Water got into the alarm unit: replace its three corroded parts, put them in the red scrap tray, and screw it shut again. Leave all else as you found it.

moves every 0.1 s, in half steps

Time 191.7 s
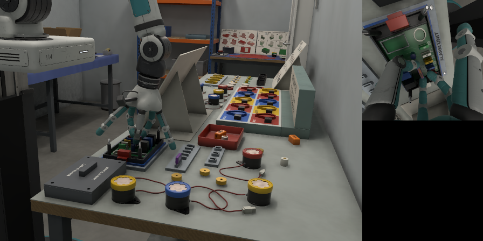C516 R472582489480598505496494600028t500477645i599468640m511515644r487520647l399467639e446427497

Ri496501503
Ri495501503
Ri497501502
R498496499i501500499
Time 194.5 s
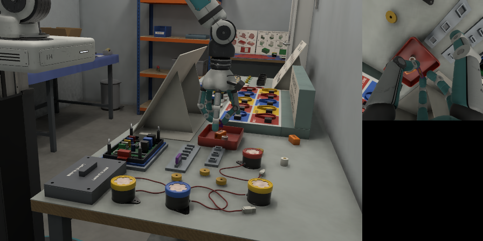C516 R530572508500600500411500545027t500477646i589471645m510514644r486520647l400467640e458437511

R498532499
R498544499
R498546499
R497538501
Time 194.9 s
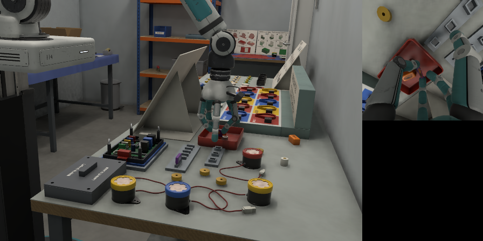C516 R530581509500600500411499545027t500477646i589471645m510514644r486519647l400467640e462442511

R498526499t500505498r503493497
R497514498t500501500r501498500
Rt500499500r499500500
Rm501501500r499500500
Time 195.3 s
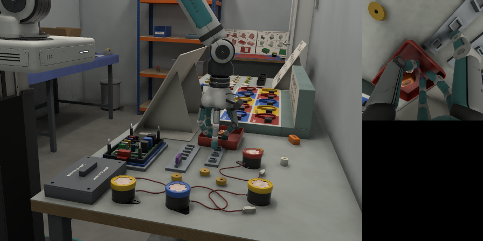C516 R530585508500600500411500545028t500475647i589471645m510514644r486520647l400467640e464444511

Rt500499499r499501499
Rm501502500
Rt500496500i502500499m503504501r498503500l499500499
Rt500495501i511497494m505507502r497504500l494498496
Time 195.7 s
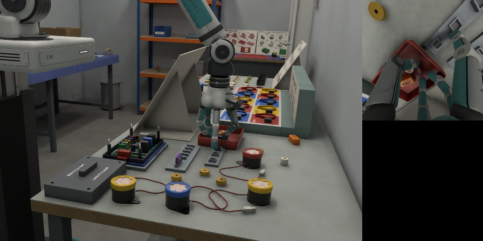C516 R530585508500600500411500545032t500473646i589471645m511516644r484522647l400467640e464444511

Ri513496492m505507502r498503500l493498494
Rt500499500i516494490m504506502l491497493
Ri513496491m503504501l492498493
Ri510497492l494498495
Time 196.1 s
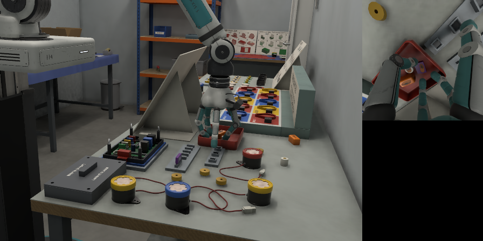C516 R530585508500600500411500545043t500470646i606465635m516523646r482524647l390464632e464444511

Ri506498495
R498492499l497499497
R498472499
R501454498501512498500t500497500m502502500r499502500
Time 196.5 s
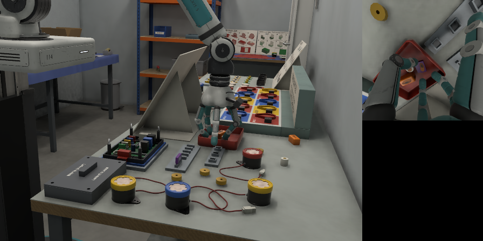C516 R530583508500600500411500545044t500470646i612463629m517524646r482525647l389464631e463443511

R509446497500544500500t500494500m504505500r497504500l498499498
R519450494500576500500m503504500
R528462490500596500500
R534470489500604500500l499500499
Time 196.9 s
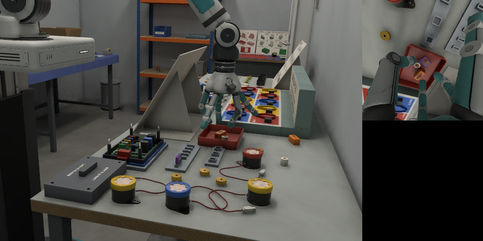C516 R534573507501600500442500581054t500465646i612463629m520528646r480528647l387463629e460439511

R537478489502604501500
R537482489502602501500
R537490489500592500500
R534498489500578500500
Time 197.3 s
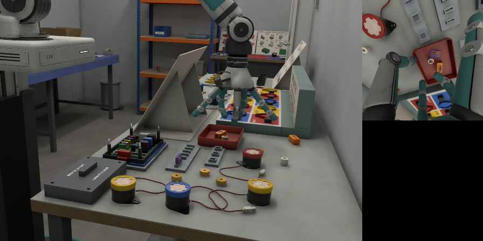C516 R542570505500600500512500599055t500464646i612463630m521528646r479528647l389464631e463443510

R522510493500556500500l498499498
R511514495500536500500
R502508497501516498500
hold
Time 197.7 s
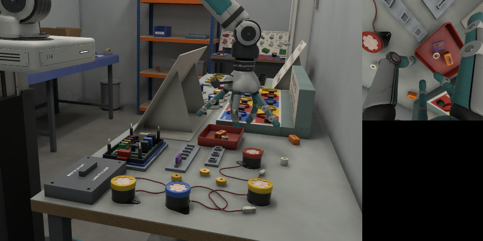C516 R546572504500600500540500592055t500464646i612463630m521528646r479528647l387463629e465447510

R497498498
R497498501500500500500
hold
hold
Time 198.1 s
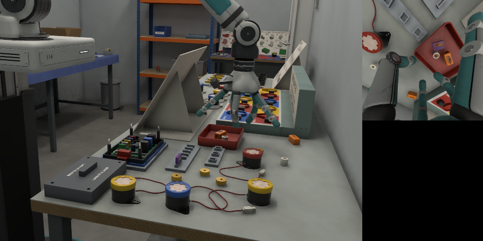C516 R546572505500600501540499591055t500464646i612463630m521528646r479528647l387463629e465447510

R497498498 B501502500
B508510500
B517521500
B523529501
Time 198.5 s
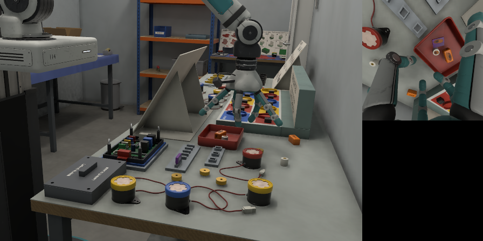C516 R549572507501600501540499592055t500464646i612463630m521528646r479528647l387463629e469447513

B523529501
B517521501
hold
hold
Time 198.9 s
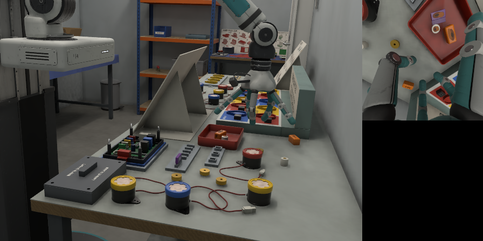C516 R560573515500600500540500592055t500464646i612463630m521528646r479528647l387463629e478446520

hold
hold
hold
hold
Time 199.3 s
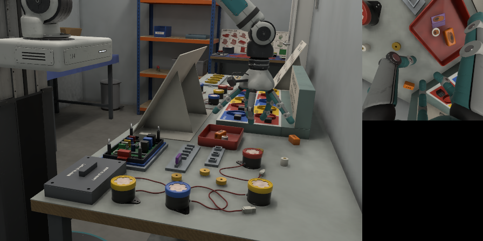C516 R559572514500600501540499592055t500464646i612463630m521528646r479528647l387463629e478447519

hold
hold
hold
hold
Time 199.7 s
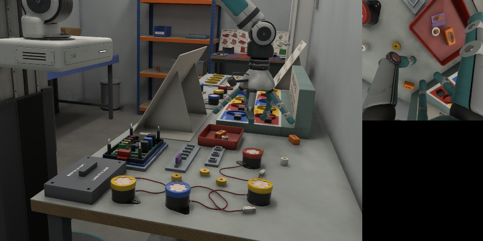C516 R559572514500600501540499592055t500464646i612463630m521528646r479528647l387463629e478447519

R518496498
R542494500
R569492499
R586492499
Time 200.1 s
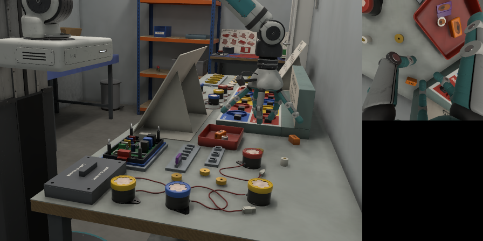C516 R568571515500600501540500592055t500464646i612463630m521528646r479528647l387463629e482453519

R586494499
R577498497
R560502498
R540510498
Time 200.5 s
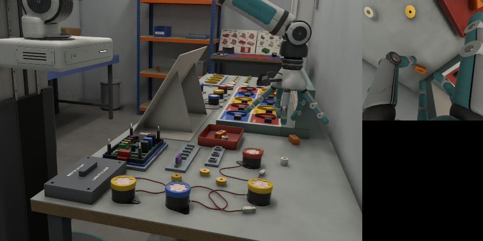C516 R584571514499600501540500592055t500464646i612463630m521528646r479528647l387463629e489472519

R522510500
R507506500
hold
hold
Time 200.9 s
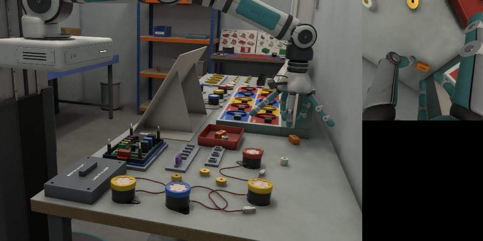C516 R587573514500600501540500592055t500464646i612463630m521528646r479528647l387463629e490479519

hold
R502508501502500497500
R508518503505500493500
R513524506508498488500
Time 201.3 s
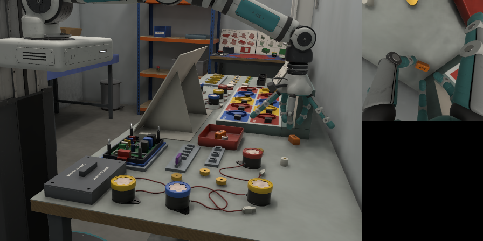C516 R589575515502600502540497592055t500464646i612463630m521528646r479528647l387463629e490480519

R518524510509498487500
R518526510509500487500
R516532509507500490500
R509532504
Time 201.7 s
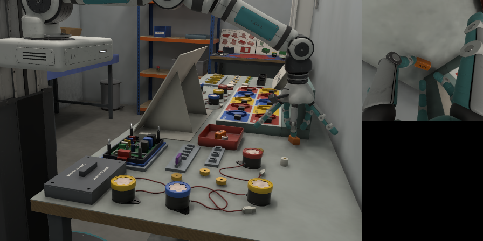C516 R593582517510599508539489592055t500464646i612463630m521528646r479528647l387463629e491484518

R502530501
R497522501
R496514499
R497506498
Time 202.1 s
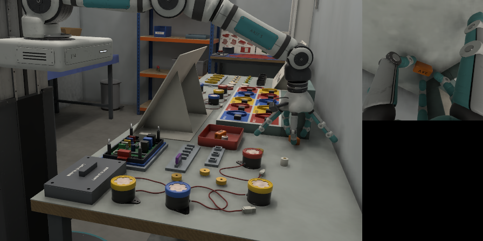C516 R593587518511599508538488592055t500464646i612463630m521528646r479528647l387463629e491489519

hold
hold
hold
R498496499t500503500m498498500r502497500
R500496500t500504500m497496500r503495500
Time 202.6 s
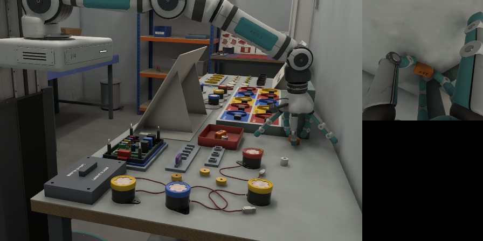C516 R594587518511599508538488592053t500465646i612463630m520528646r480528647l387463629e491489518

R500498500t500504500
Rt500504500m497496500r504495500
Rt500505500m497496500r504496500
Rt500499500m501500500r504495500
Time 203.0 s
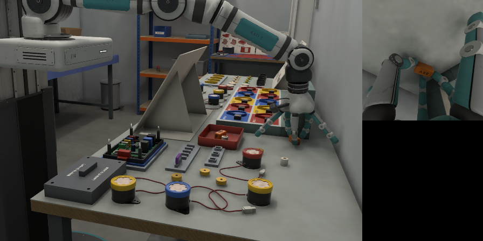C516 R594587518511599508538488592043t500469647i612463630m518525647r484522647l387463629e491490519

Rm501500500r503495500
Rr503495500
Rr504495500
Rr504495500
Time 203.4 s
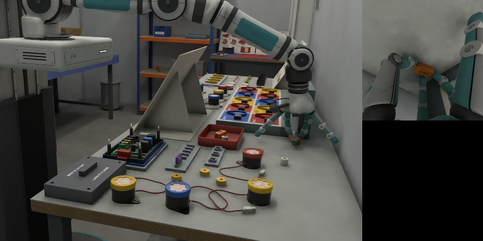C516 R594588518511599508538488592040t500468647i612463630m518525647r488517647l387463629e491490519

Rr504495499
Rr504495499
Rr504495499
Rr503495500
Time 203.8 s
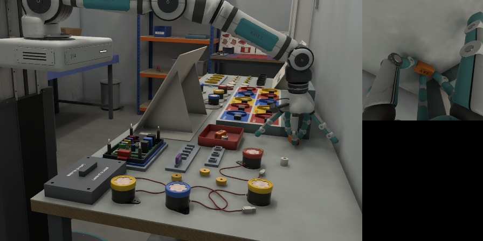C516 R594588518511599508538488592036t500468647i612463630m519525647r492511647l387463629e491490519

Rr503495500
Rr503495500
Rr505494502
Rt500502500m498498499r504495501l501500500
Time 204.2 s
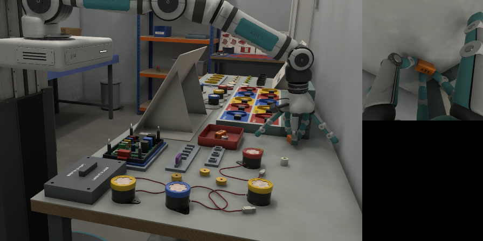C516 R594588518511599508538488592033t500468647i612463630m519525647r495507649l387463629e491490519

Rt500504499i497501503m497497499r502497496l503501502
R495498497i495502504l504501503
R489498488t500505499m497496499l502501502
R485496475t500504499i496501503r500502499
